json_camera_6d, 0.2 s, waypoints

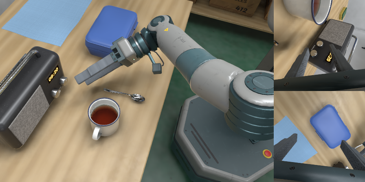R -110 -363 762, -7 55 83, 46 76 -46, 128. L -150 -34 715, -86 50 12, -14 -1 -99, 60. Camera 1483, 7 -55 -83
{"right": {"position": [-0.110, -0.363, 0.762], "rotation": [0.883, -0.355, 0.308, 0.465, 0.758, -0.458], "gripper": 0.128}, "left": {"position": [-0.150, -0.034, 0.715], "rotation": [0.497, 0.864, -0.077, -0.144, -0.005, -0.990], "gripper": 0.060}}

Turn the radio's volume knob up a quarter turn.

{"right": {"position": [-0.111, -0.363, 0.763], "rotation": [0.883, -0.354, 0.309, 0.464, 0.759, -0.457], "gripper": 0.128}, "left": {"position": [-0.137, -0.041, 0.713], "rotation": [0.503, 0.861, -0.077, -0.141, -0.006, -0.990], "gripper": 0.060}}
